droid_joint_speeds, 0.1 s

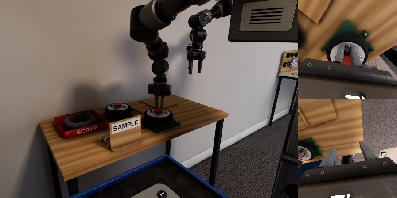R joints 95 44 -116 118 -68 -7 -3, 440 -300 1066, 0 0 -100, -26 -96 0, 70. L joints 72 -4 -112 68 -64 -10 89, 484 3 914, 0 0 -100, -96 -27 0, 19. Torso joints 946. Base. Camera -46 770 1255, 59 -75 -30, -79 -62 1

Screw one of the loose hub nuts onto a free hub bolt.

[0.00, 0.00, 0.00, 0.00, 0.00, 0.00, 0.00, 0.36, -0.24, 0.06, 0.53, -0.16, -0.33, -0.36, 1.75, 0.75, 0.000, 0.000, 0.000, 0.00]
